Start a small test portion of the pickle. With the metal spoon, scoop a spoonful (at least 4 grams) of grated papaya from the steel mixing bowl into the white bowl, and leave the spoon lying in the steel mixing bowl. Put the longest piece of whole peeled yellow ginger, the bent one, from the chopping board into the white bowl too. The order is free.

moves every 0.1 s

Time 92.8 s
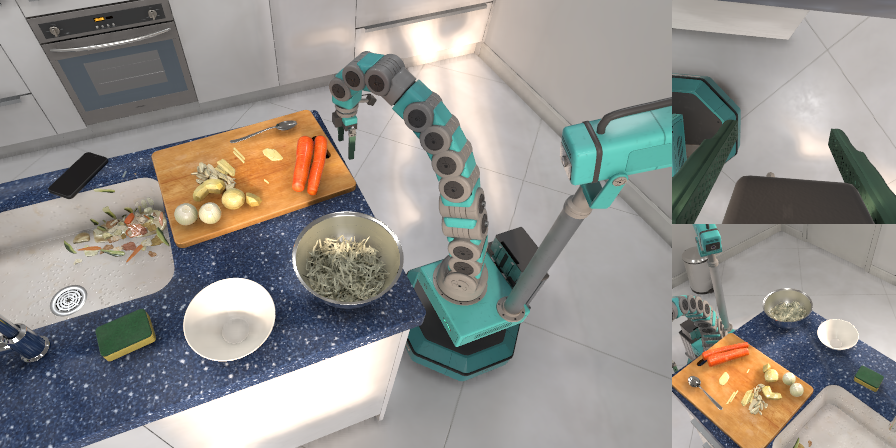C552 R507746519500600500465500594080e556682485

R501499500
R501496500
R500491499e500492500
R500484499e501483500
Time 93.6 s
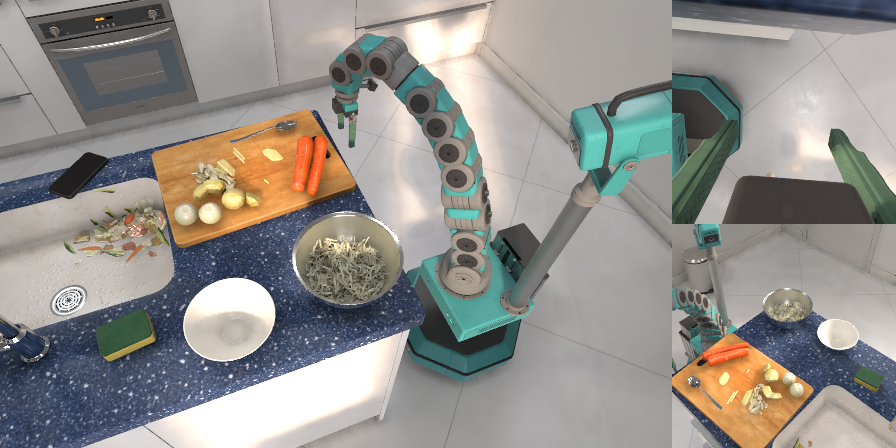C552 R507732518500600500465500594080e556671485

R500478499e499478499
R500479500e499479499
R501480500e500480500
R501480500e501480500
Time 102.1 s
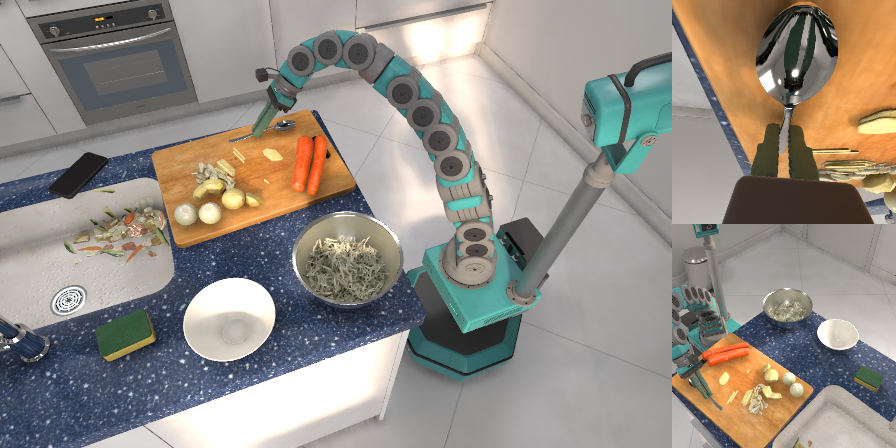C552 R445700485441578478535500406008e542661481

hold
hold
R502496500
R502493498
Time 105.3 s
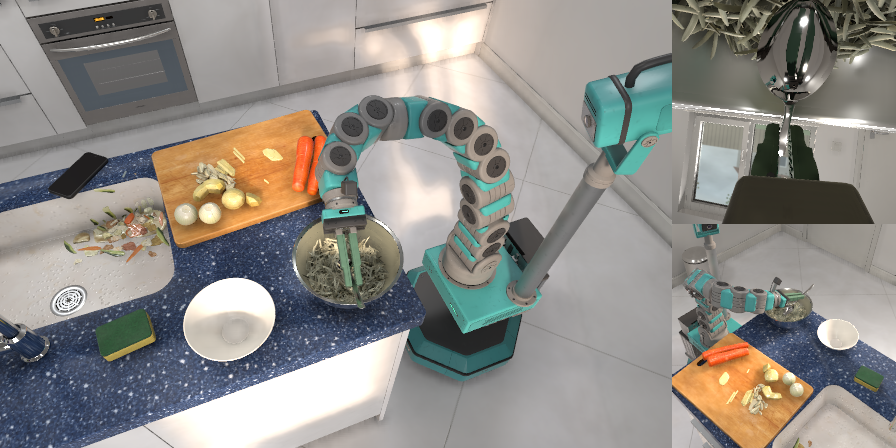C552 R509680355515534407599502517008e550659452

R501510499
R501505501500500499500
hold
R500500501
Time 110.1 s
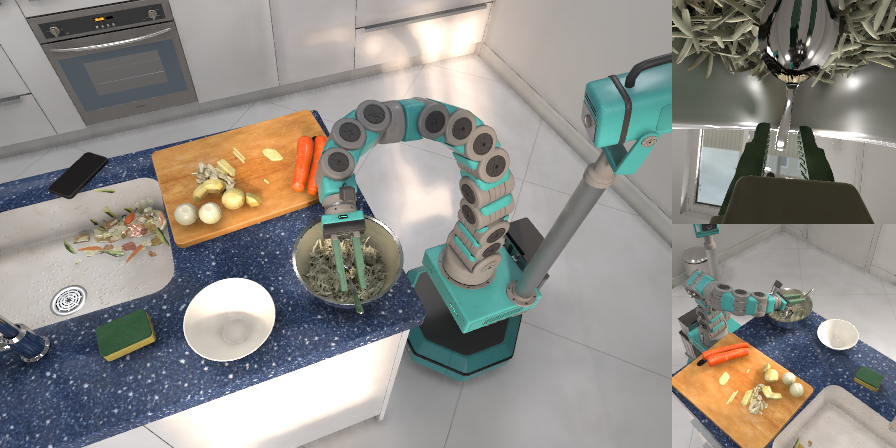C552 R508683355516534407599500517024e549660452

hold
hold
hold
hold
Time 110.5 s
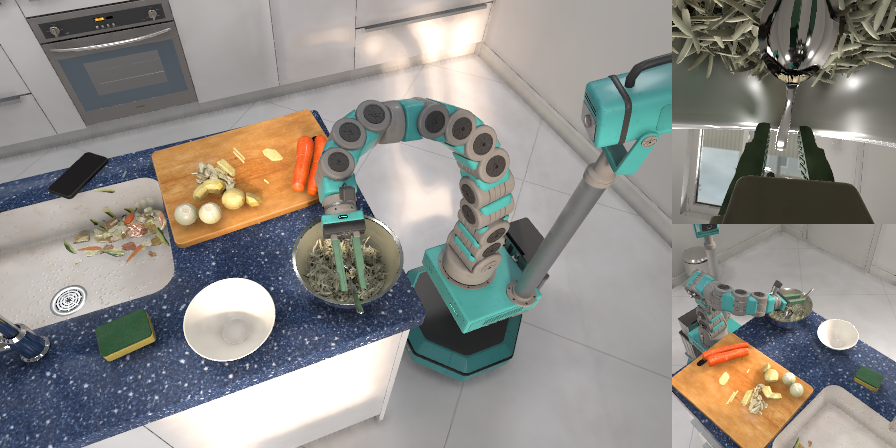C552 R508683355516534407599500517024e549660452

hold
hold
hold
R501495503499500501500
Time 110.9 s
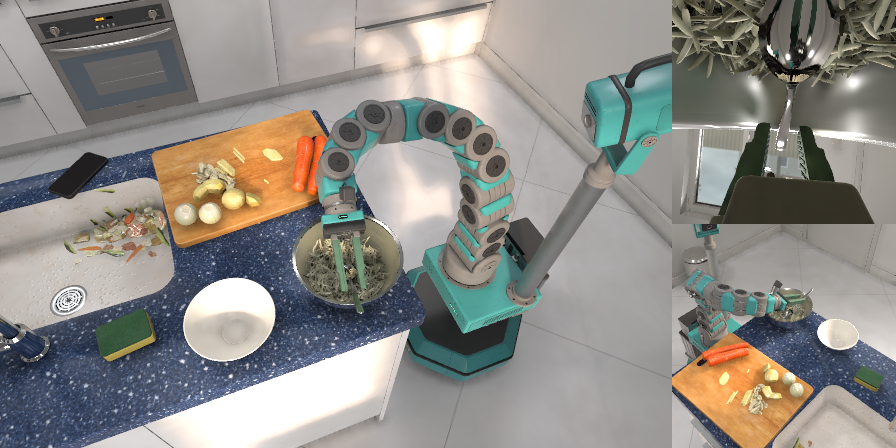C552 R508683355516534407599500517024e549660452

R500491504498501502500
R500485505499501505500
R501481505500502509500
R503481502503504516500
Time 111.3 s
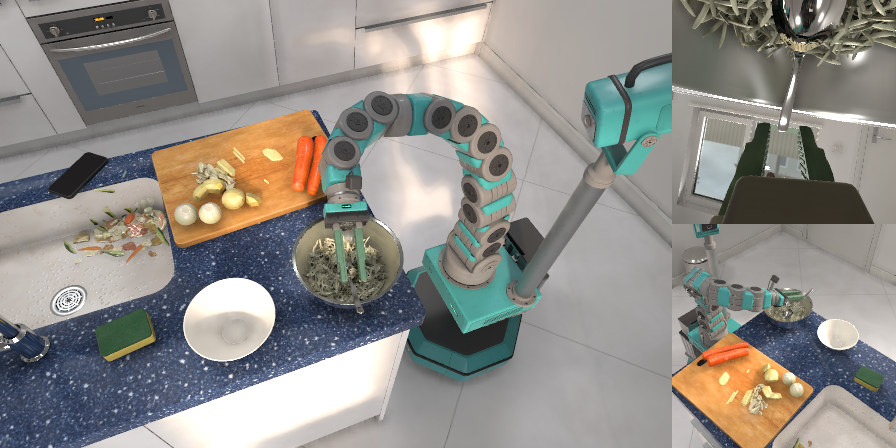C552 R508677357510535407598511514024e553658453

R504482498506505522500
R506485494510504528500
R506490492513503532500
R505493492515501534500
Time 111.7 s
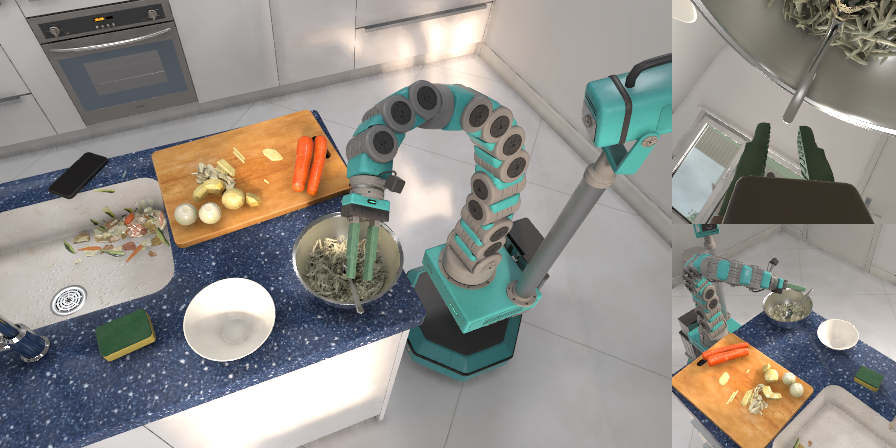C552 R510671354487549414586549515024e568649447

R505495494515498534500
R506496495516495534500
R505496496517494534500
R504498496518492532500
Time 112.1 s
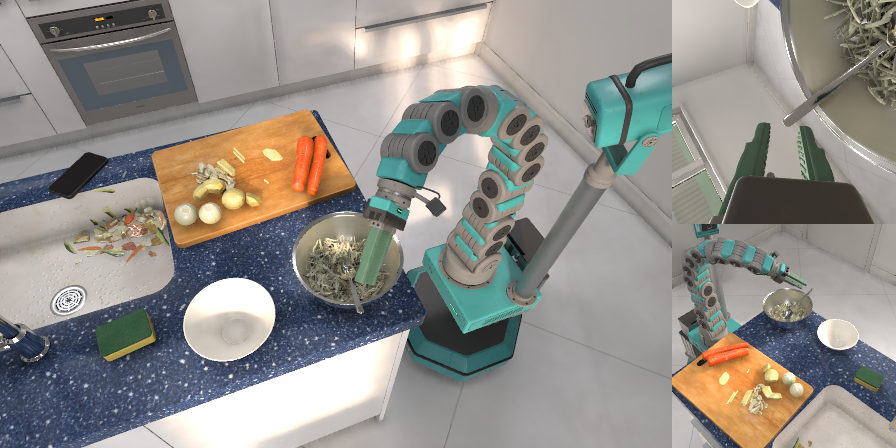C552 R513670351465557425549579537024e584645438

R504499496520491531503
R504499496521491530500
R504499497520492528500
R502500500512495517500e513501494
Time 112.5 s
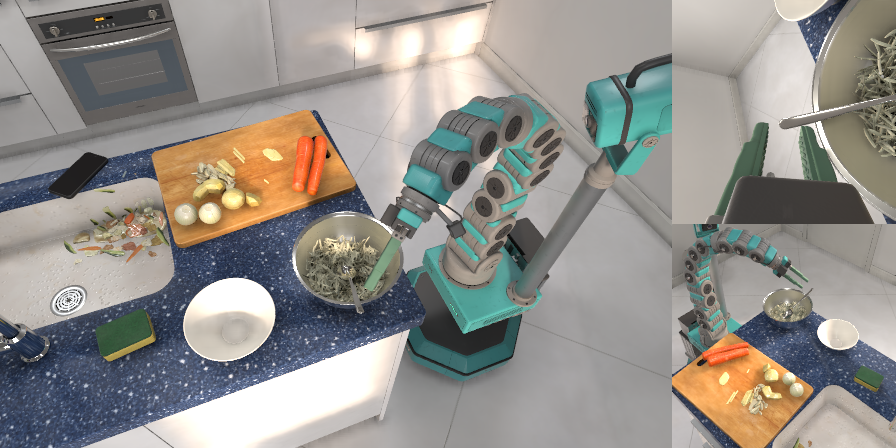C552 R514670349449559437509576564027e596645430

R501501501504498505500e499499506
Re492499509
Re491499509
Re491500509
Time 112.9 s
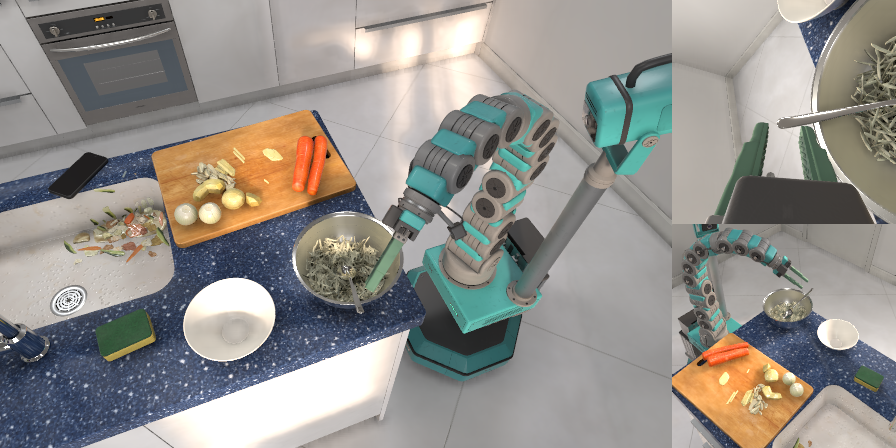C552 R514670349449559438507575565027e594645433

Re491500509
Re491500509
R500499501e490501509
Re490501508
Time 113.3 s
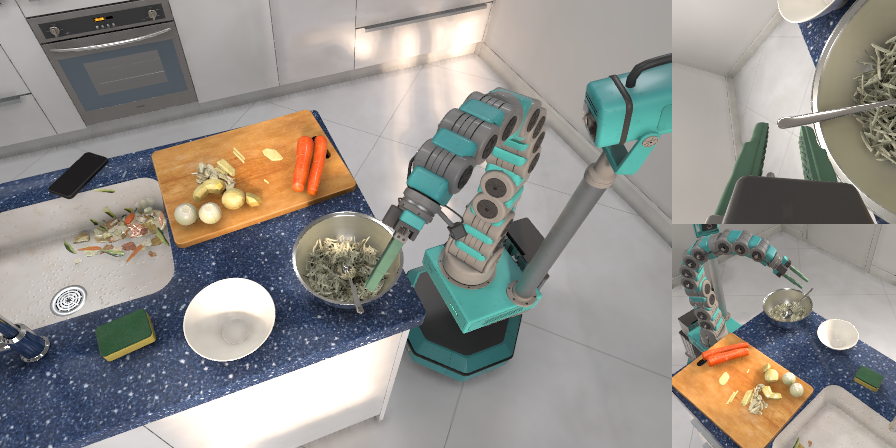C552 R514670349449559437507575565027e589645437

Re490502507
Re490502507
Re489502507
Re489502506
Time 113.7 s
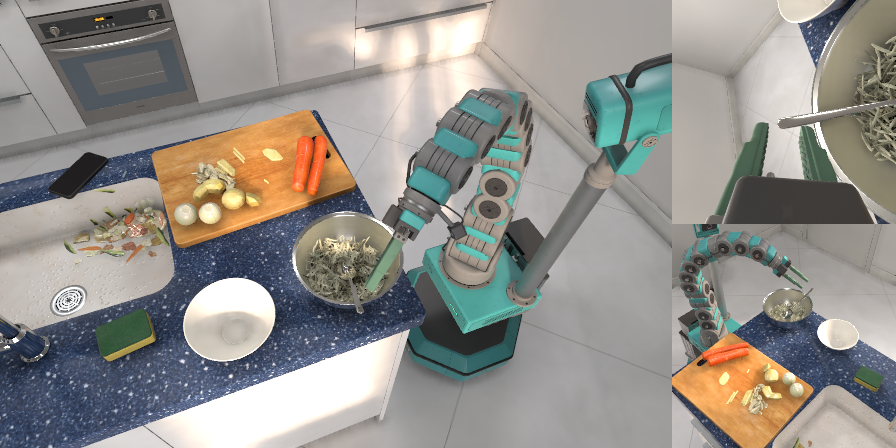C552 R514670349449559437507575565027e585645441

Re489503506
Re489503505
R501500500505498505503e495501500
R502501499515495516500
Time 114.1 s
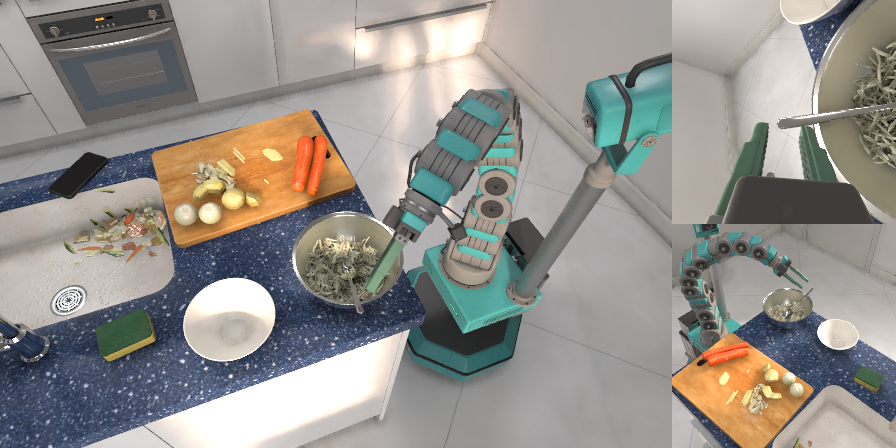C552 R515670349447559440501572570027e580647443

R504502498523492524500
R504503497526491526500
R504504497527491525500e521500477
R504505498529492524500e521502476
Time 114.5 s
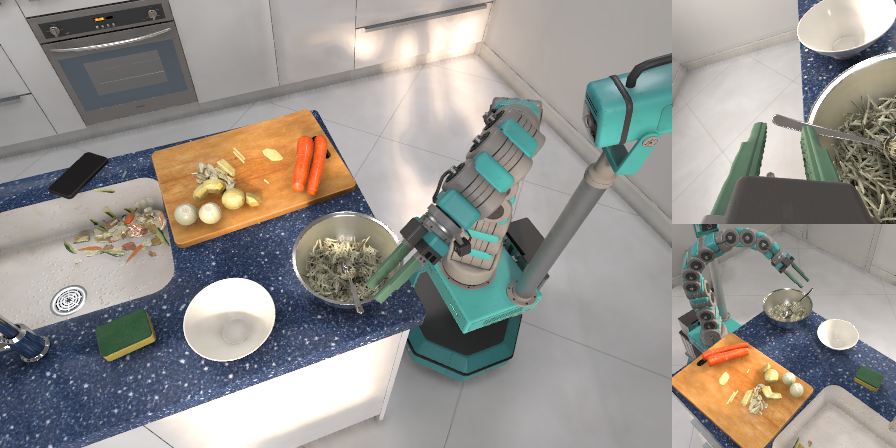C552 R516672347431557455469533589030e590646434

R503504498530493523500
R503503497530494522500
R503503498530496521500
R502504498531498521500
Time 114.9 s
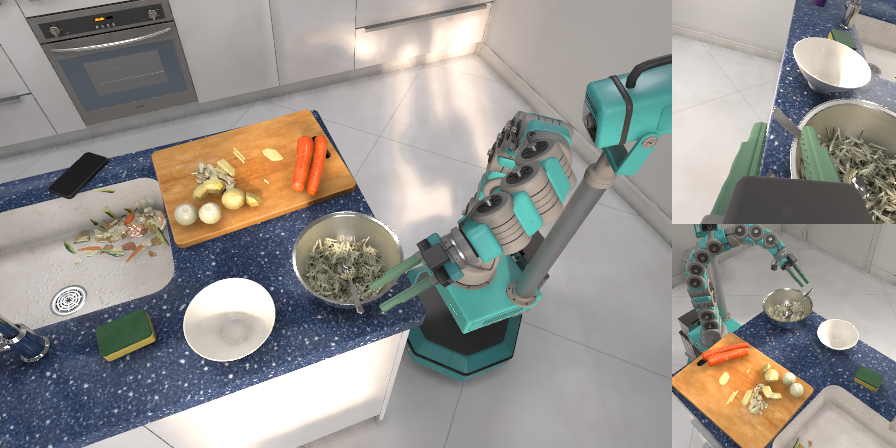C552 R518674346416547473459479589030e601648421

R501505498531500521500e524513464
R500507499532502520500e515515465
R500505499530504519500e507515467
R500502498525506518500e505516467
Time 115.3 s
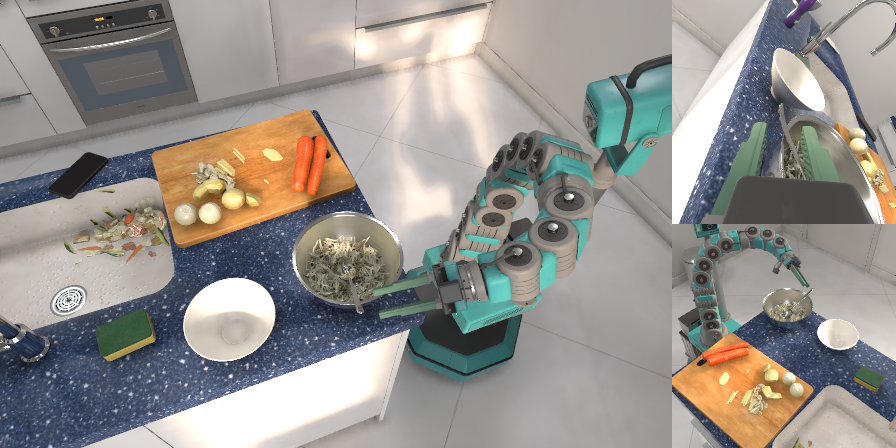C552 R518676345404527494476431569030e608654407

R500501499519506515500e503514471
R500502499513505511500e501511478
R500500500507504506500
R500499500503502502500
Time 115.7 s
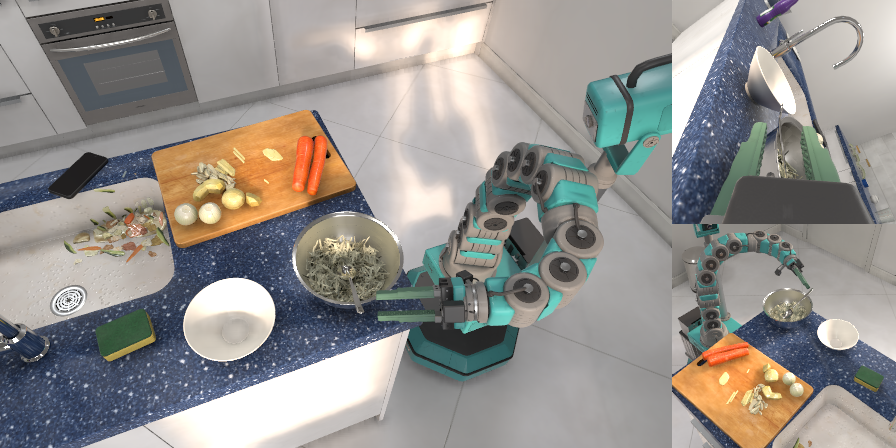C552 R518677344401514503491418556030e609658398

R499499501
hold
hold
hold
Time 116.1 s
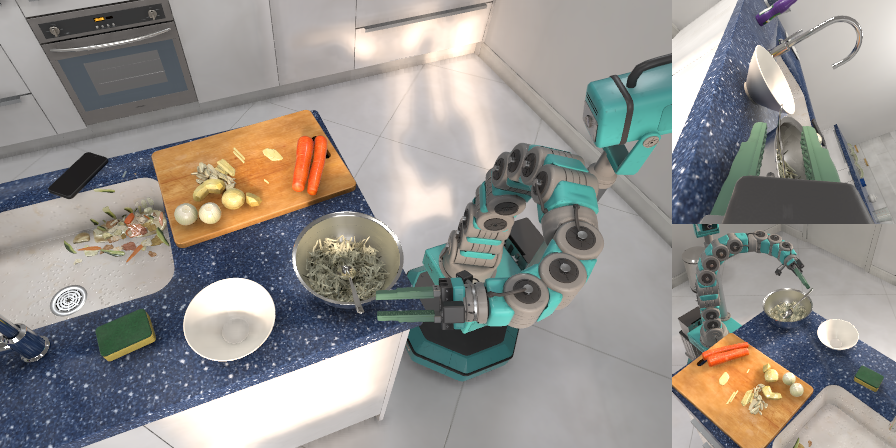C552 R518677344401514504491418556030e609659398

hold
R499500501
hold
hold
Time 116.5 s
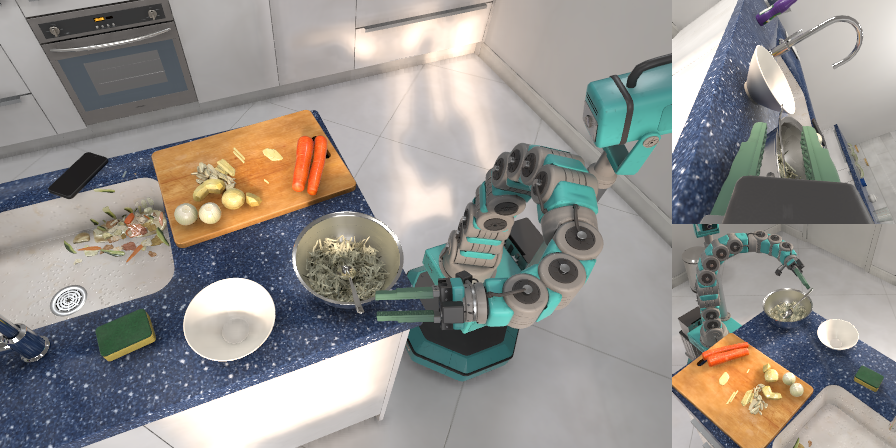C552 R518677344401514504491418556030e609659398

hold
hold
hold
hold
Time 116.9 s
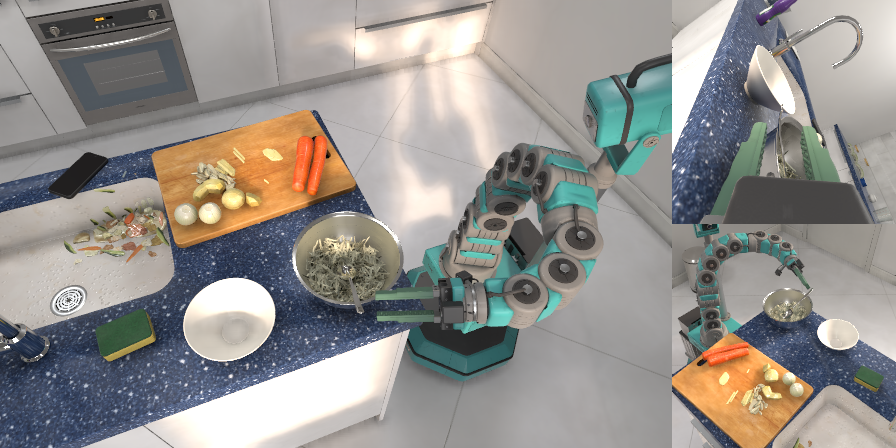C552 R518677344401514504491418556030e609659398

hold
hold
R496500501
R491501500
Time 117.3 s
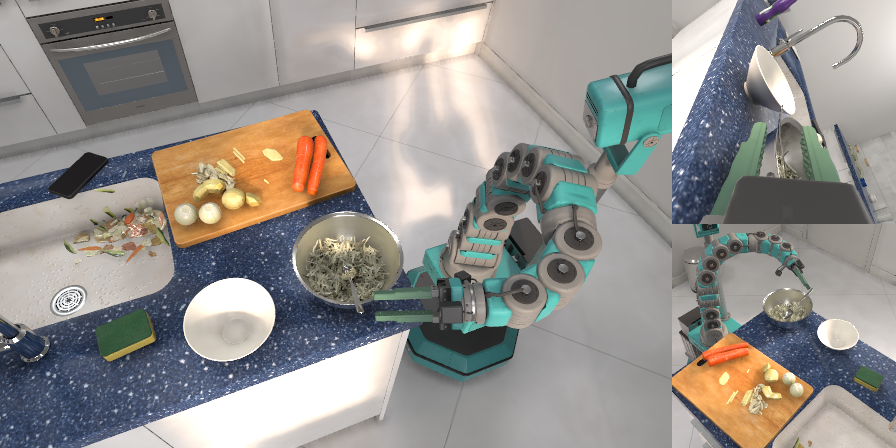C552 R517677344401514504491418556030e609659398

R486501500500499500500
R482502500501499500500
R481502501
R483502501
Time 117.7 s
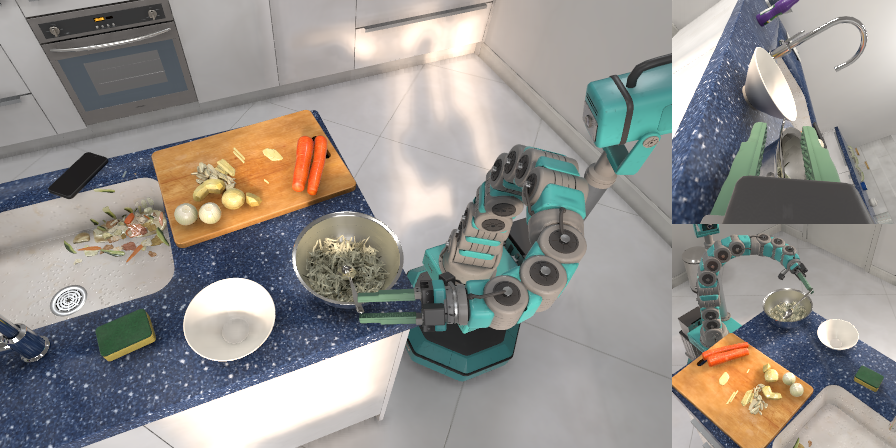C552 R509678344401514503490417555030e605659396

R487501501
R492500500
hold
hold
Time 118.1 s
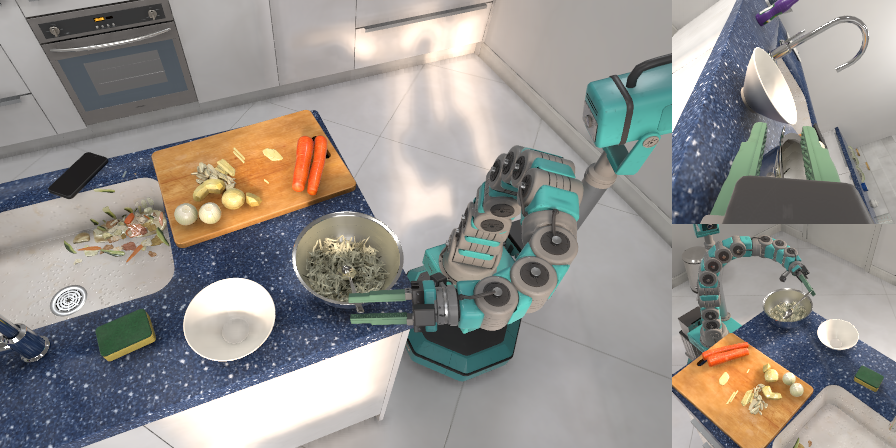C552 R506679343401514503490417555030e602659395

R500500501500499501470
hold
R500499501500500500500
hold
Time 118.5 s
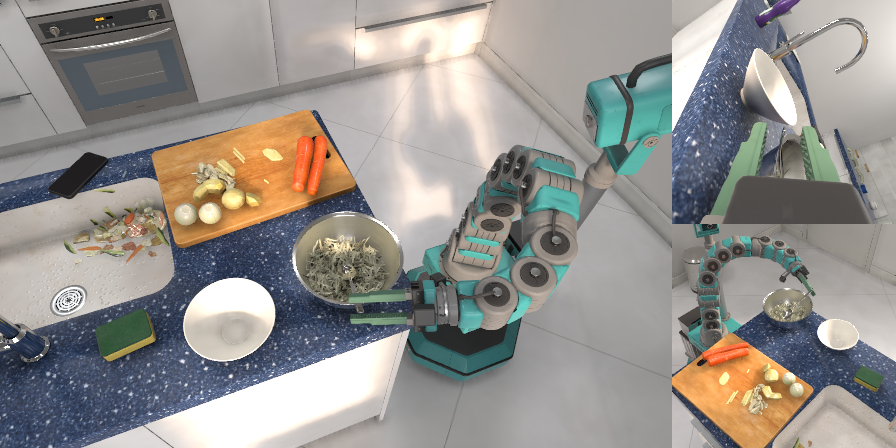C552 R506679343401513503490417555025e602659396

hold
hold
hold
hold
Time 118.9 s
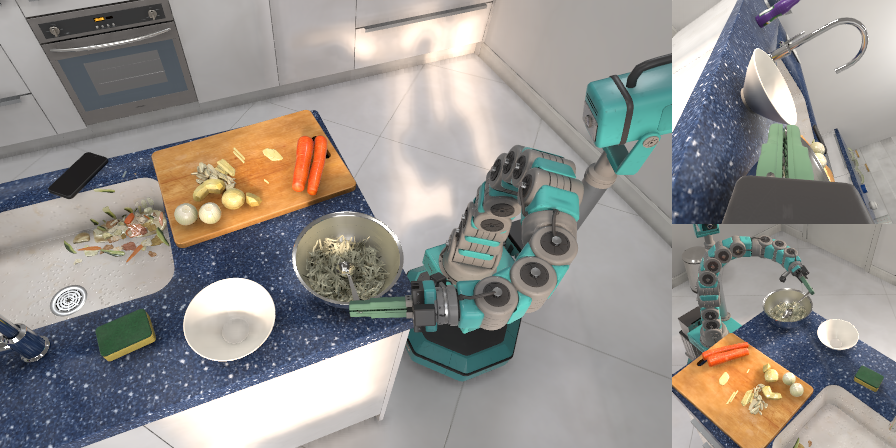C552 R506679343401513503490417555002e602659396

hold
hold
hold
R500495501498500499500
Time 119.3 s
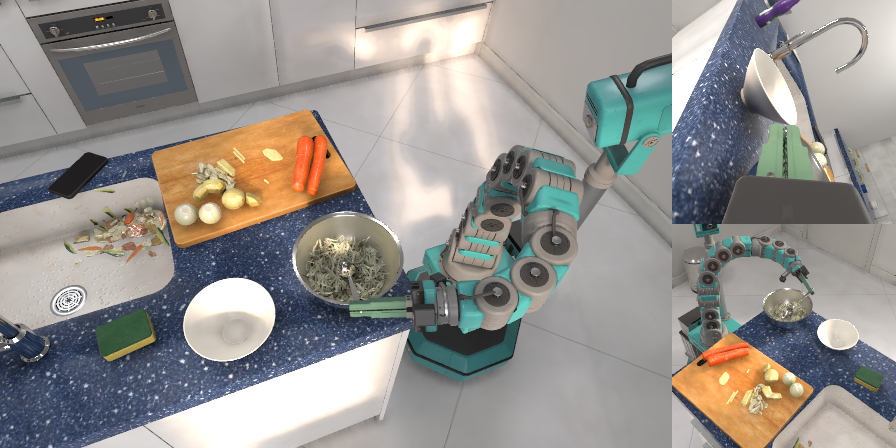C552 R506679343401513503490417556001e602659396

R499489500494499498500
R499481498489499497500
R500476497485499497500
R500478496483499497500
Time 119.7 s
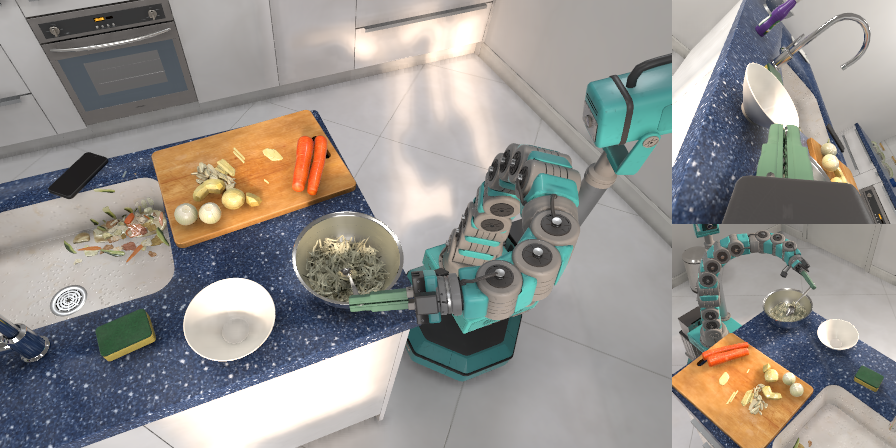C552 R506670342402519499486430570001e601656398

R500483497484499497500e494494507
R500496500490499498500e495498506
R500507503495500500500e500501504
R499513505499500501500
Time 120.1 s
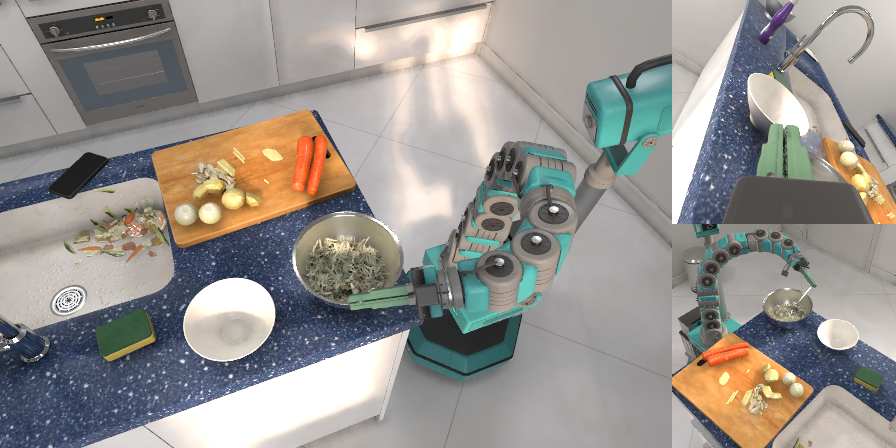C552 R506670342402520495484440578001e599655401

R499515507502500501500
R499512508504500500500
R499510508505500500500
R498509508505500500500
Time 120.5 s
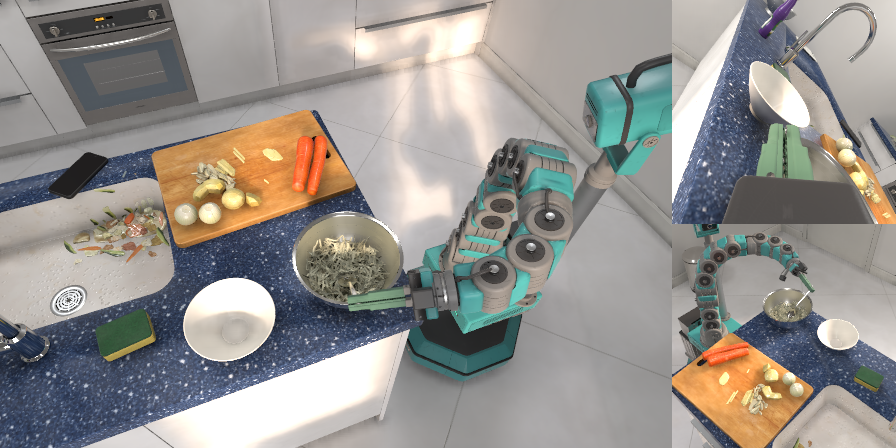C552 R505676344402519496484435574001e600656402

R499507507505500500500
R499506507504500500500
R499504507504501501500
R498503507503501501500
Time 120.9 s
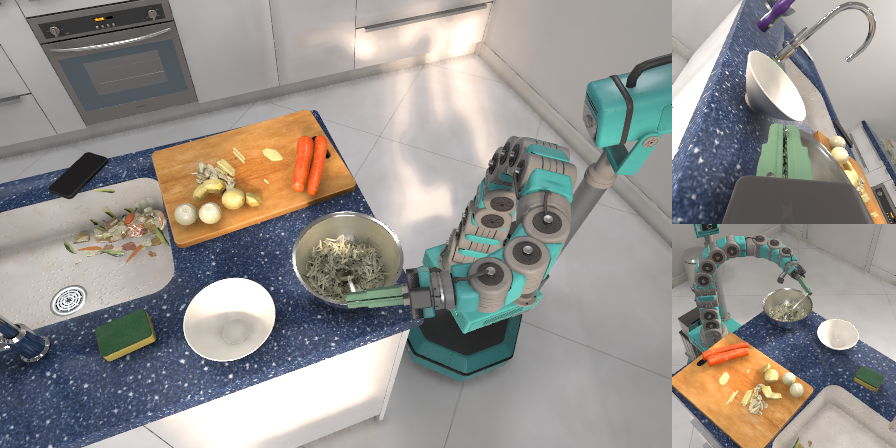C552 R505678347402518498486430570001e601657403

R498502507503500500500
R499501508
R499500508502500500500
R499500507502500500500
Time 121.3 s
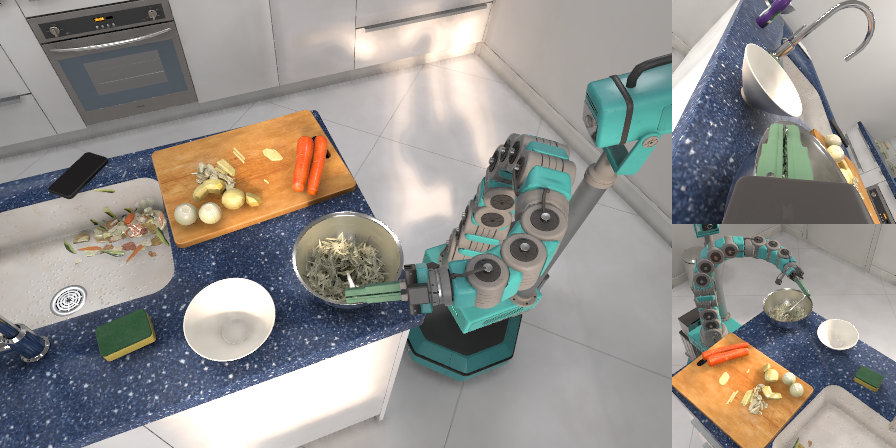C552 R504679350402518498486428568001e601657405

R499499507503500500500
R499499506503499499500
R499499505503499499500
R500500504503499499500
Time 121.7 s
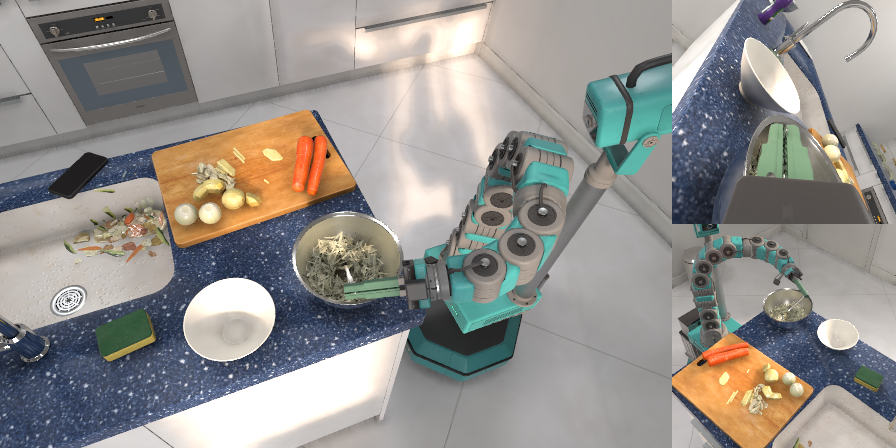C552 R504679352402519498484425564001e600656407

R500500503503499499500
R500499503504498499500
R500499503504498498500
R501499502503499498500
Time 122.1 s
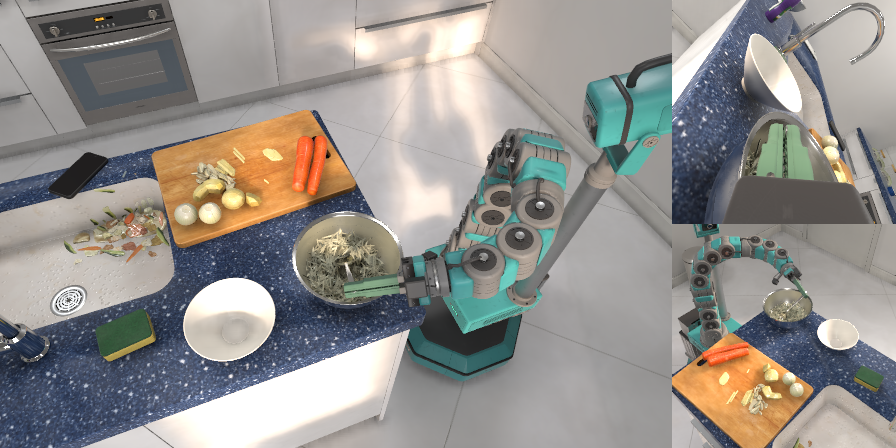C552 R504679353402522497481423560001e599655409

R501500501503499499500
R500500501504499500500
R500499501503499499500
R500499501502499499500
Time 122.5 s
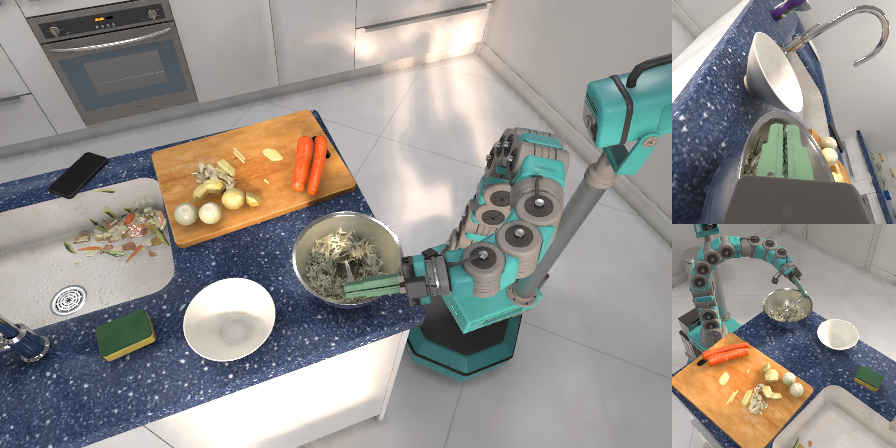C552 R504679353403523496479420557001e599655410

hold
hold
hold
R500499501501500500500
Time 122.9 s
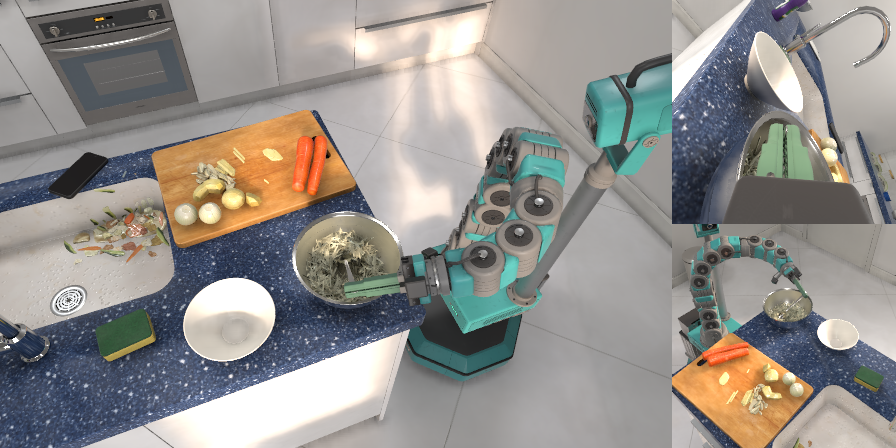C552 R504679353403523496478420556001e599655410

R500499501502499500500
R500499501503499500500
R500499501503500500500
R500499500503500500500
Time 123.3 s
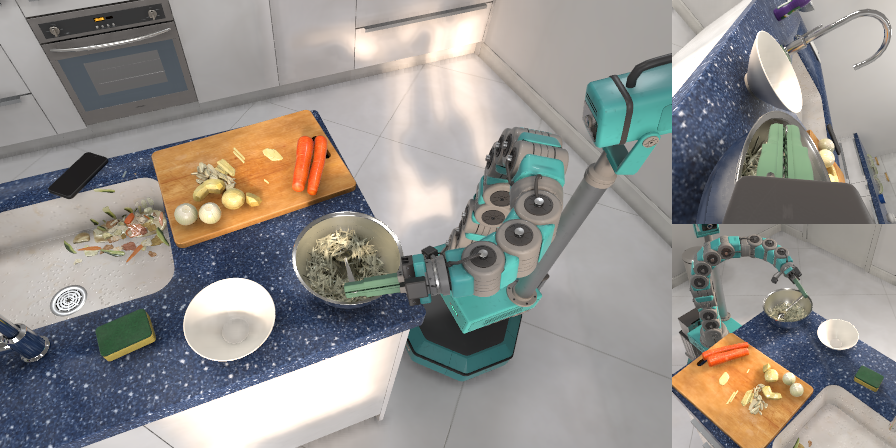C552 R504679352403524496478418553001e598655410

R500499500503500500500
R501499501503500501500
R501499501503500501500
R500499501503500500500
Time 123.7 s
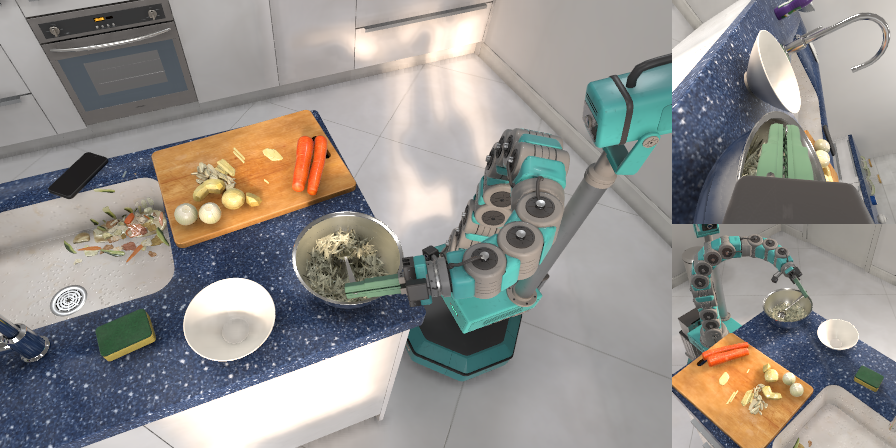C552 R504679352403523497478416549001e599655409

R500499500503500500500
R500499500503500501500
R500499501503500501500
R500499501503500500500
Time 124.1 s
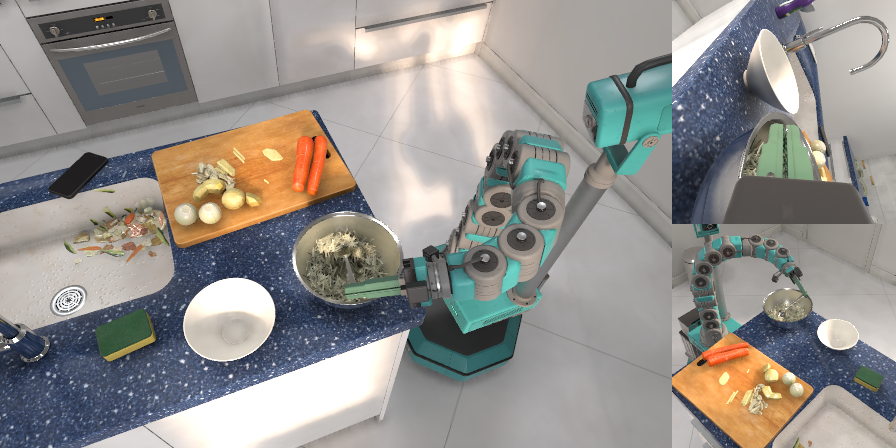C552 R504679352403523498479413545001e599655408

R500498500503500500500
R500498500503500501500
R500498501503500501500e498501498
R500499500503500501500e497501497
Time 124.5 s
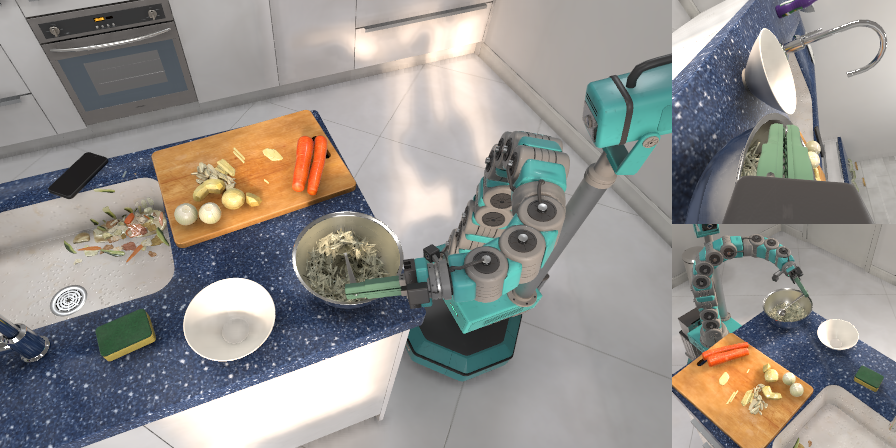C552 R504678352402522499480411541001e598655408

R500499500503501501500
R500498499504501502500
R500499498505500503500
R500499498505500503500
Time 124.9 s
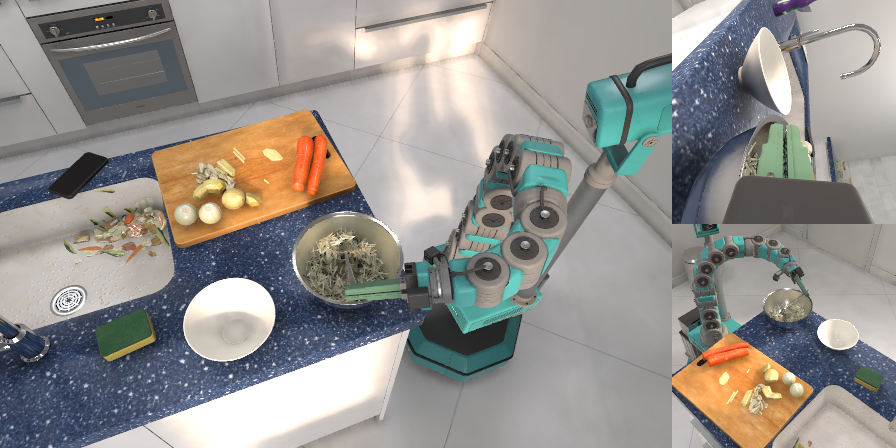C552 R504678351402519501483408536001e599656405

R500499498505501503500
R500499498507501504500
R501499497509501505500
R501499496511501505500
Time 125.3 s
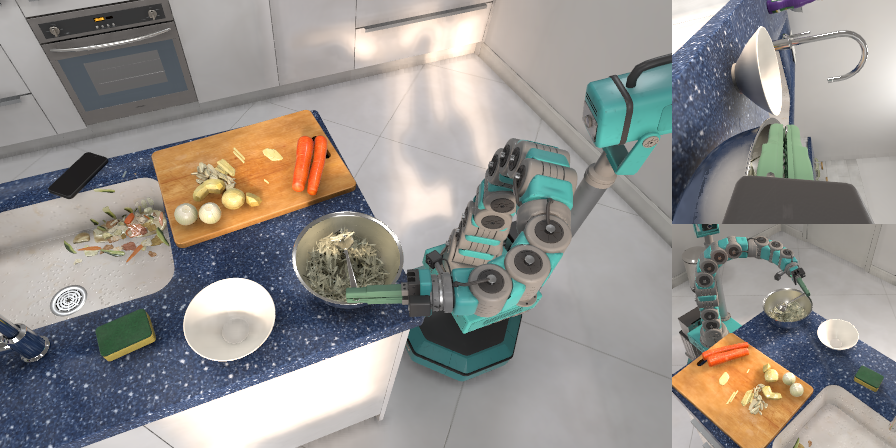C552 R505678349401512504489404525001e601658401

R500500495513501506500
R500501495516501506500
R501502495519500505500
R501503496519500504500
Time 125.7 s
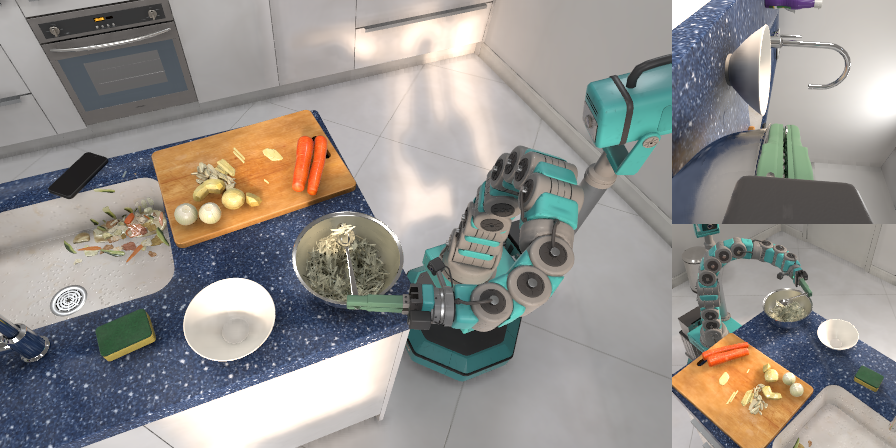C552 R505679347400503507497400500001e603662395

R501502496518500504500e501507491
R501501497514500503500
R501501498509500501500
hold
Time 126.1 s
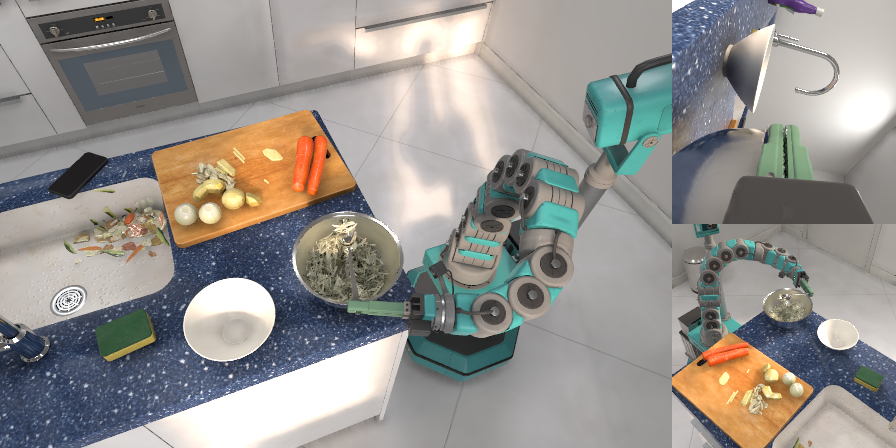C552 R505680345400498507501402482001e604664392

R500500501501500500500
hold
hold
hold
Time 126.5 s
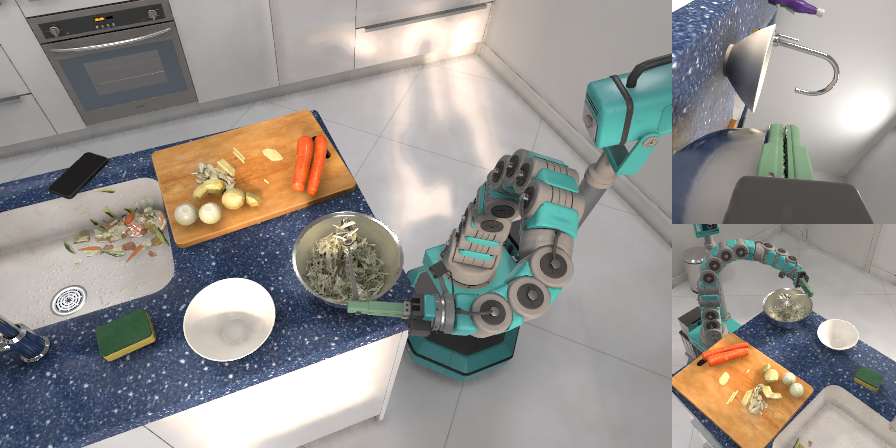C552 R505680345400498507501402481001e604664392

hold
hold
hold
hold
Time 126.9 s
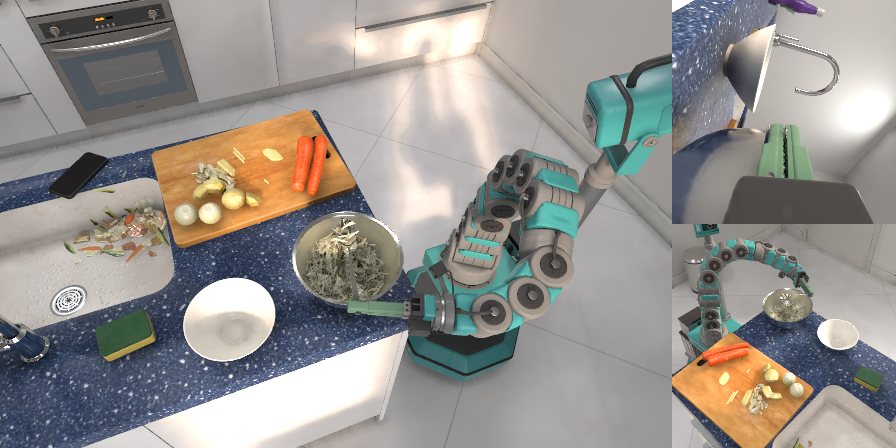C552 R505680345400498507501402482001e604664392

hold
hold
hold
hold
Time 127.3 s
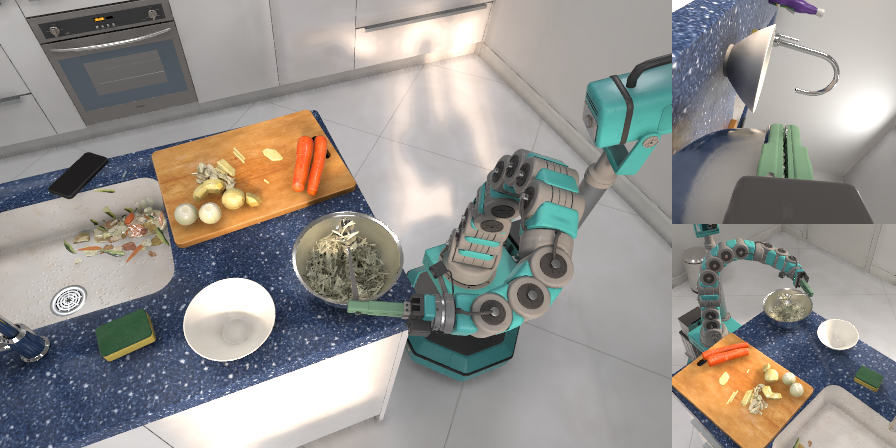C552 R505680345400498507501402482001e604664392

hold
hold
hold
hold
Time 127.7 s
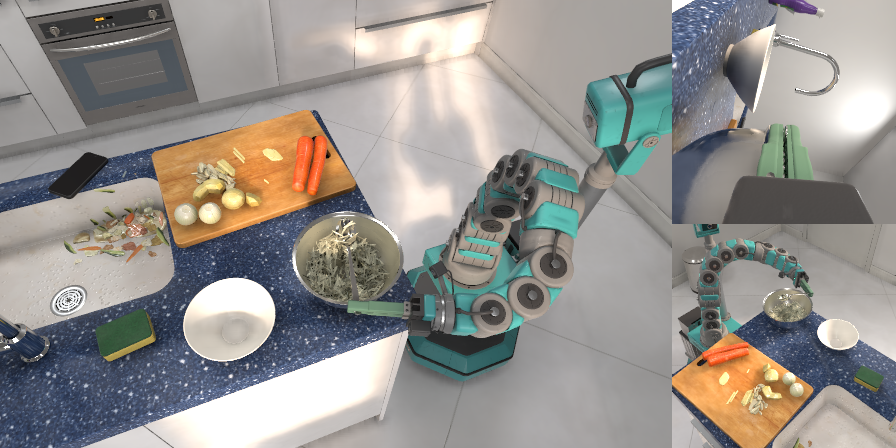C552 R505680345400498507501402482001e604664392

hold
hold
hold
hold
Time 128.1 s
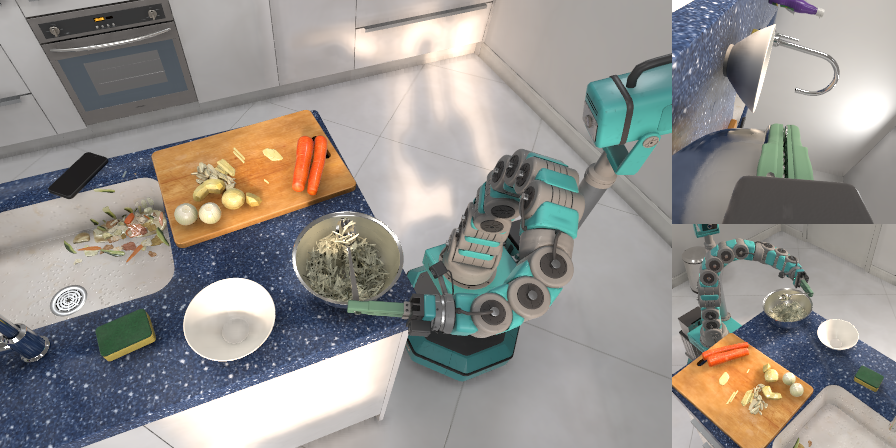C552 R505680345400498507501402482001e604664392

hold
hold
hold
hold
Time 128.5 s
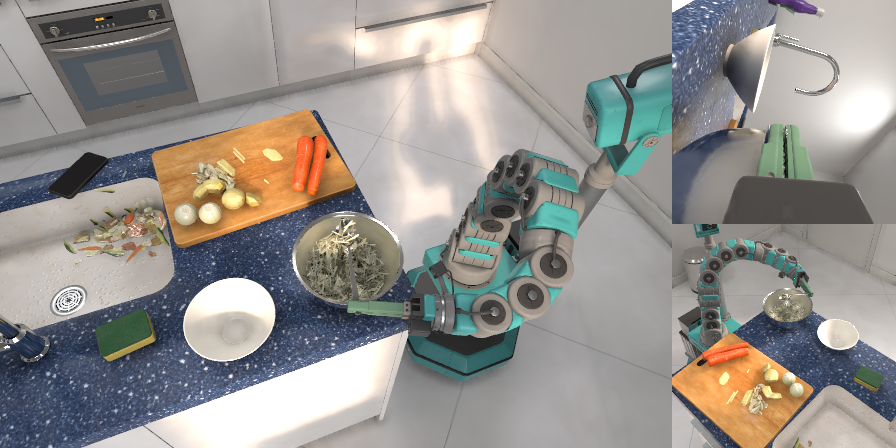C552 R505680345400498507501402482001e604664392

hold
hold
hold
hold
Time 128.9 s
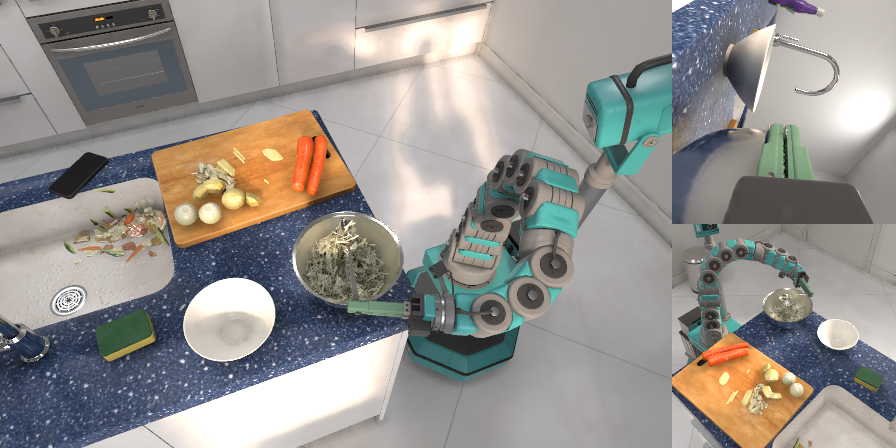C552 R505680345400498507501402482001e604664392

hold
hold
hold
hold
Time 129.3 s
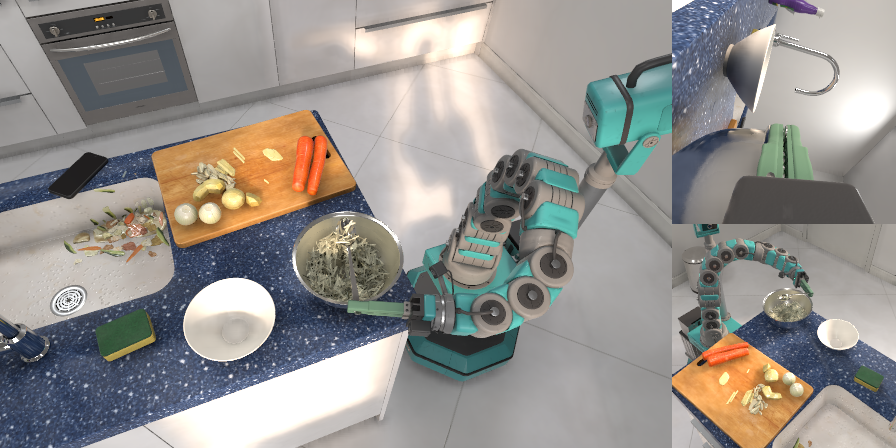C552 R505680345400498507501402482001e604664392

hold
hold
hold
hold
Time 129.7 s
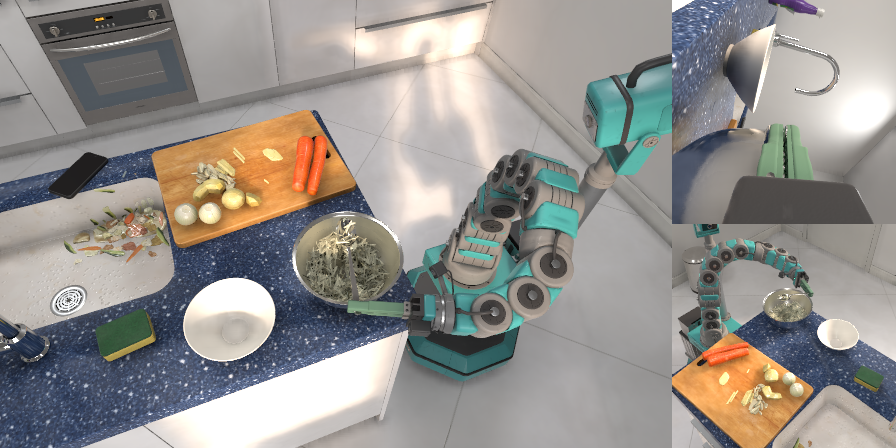C552 R505680345400498507501402482001e604664392

hold
hold
hold
hold
